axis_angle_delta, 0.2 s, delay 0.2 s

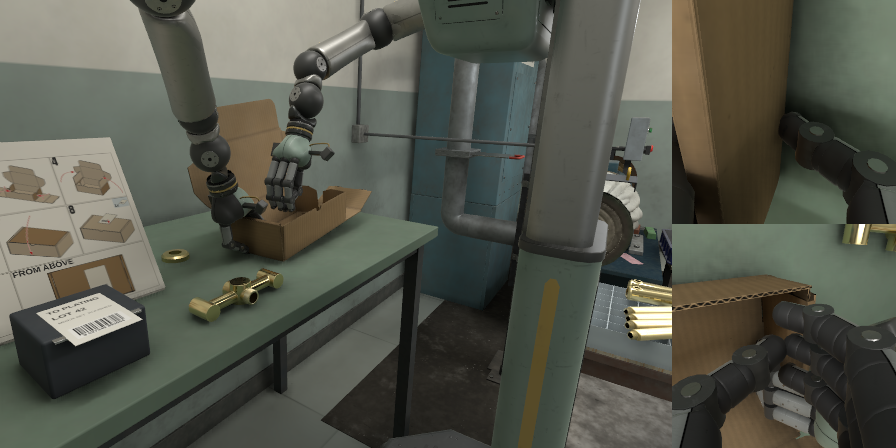R 418 109 125, -4 40 -92, -11 91 40, 0, tips 0 -7 144, 23 3 146, 0 7 147, -23 2 146. L 497 150 20, -1 -36 -93, -2 93 -36, 5, tips 0 5 142, 23 -18 146, 0 -18 146, -23 -18 146. Base. Camera -156 791 336, 52 -81 -28, -84 -55 2

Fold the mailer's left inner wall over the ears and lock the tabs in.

right position: 1.6 -5.4 0.3; rotation: 0.35 0.43 -0.83 31.2; thumb: 0.0 0.3 -0.1; index: 0.0 0.0 0.0; middle: 0.0 -0.4 -0.2; ring: 0.0 0.1 0.0
left position: 0.1 -0.1 0.6; rotation: 0.98 0.21 0.04 0.8; gripper: 0.0; thumb: 0.0 -0.4 -0.2; index: 0.0 0.4 -0.2; middle: 0.0 0.3 0.0; ring: 0.0 0.4 -0.1
base: 0.0 0.0 0.0
